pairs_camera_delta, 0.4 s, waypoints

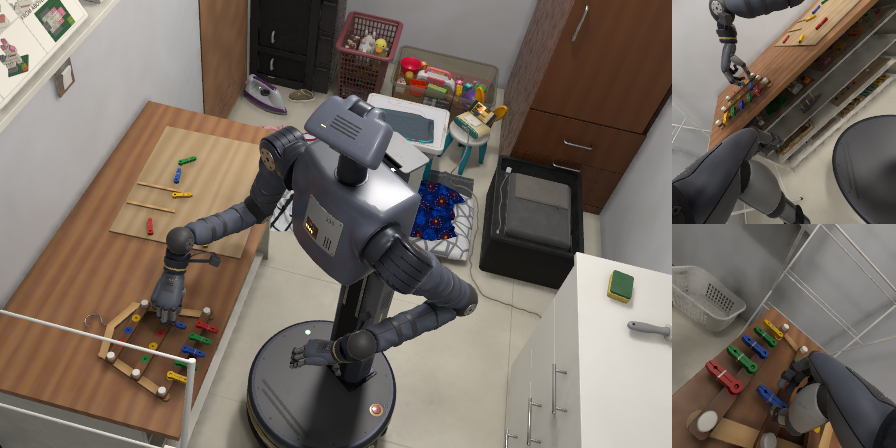R -440 251 1803, -12 67 73, -20 70 -68, 24, tips 15 28 125, 21 66 125, 3 66 125, -11 48 115, -21 39 60. L -51 380 1787, -11 66 75, 93 33 -15, 96, tips 15 12 123, 21 -106 124, 4 -106 125, -13 -107 122, -28 -104 102. Base. Camera 1622, 11 -66 -74

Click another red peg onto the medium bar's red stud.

R: position x=+26 y=-81 z=+63 rotation rx=-2.5 ry=+15.3 rz=+16.6 grip=+1 thumb thumb_x=+0 thumb_y=-1 thumb_z=+0 index index_x=+0 index_y=+0 index_z=+0 middle middle_x=+0 middle_y=+0 middle_z=+0 ring ring_x=+0 ring_y=+0 ring_z=+0 little little_x=+0 little_y=+0 little_z=+0 | L: position x=+0 y=+0 z=+0 | base forward=+0 left=+0 turn_left=+0.0
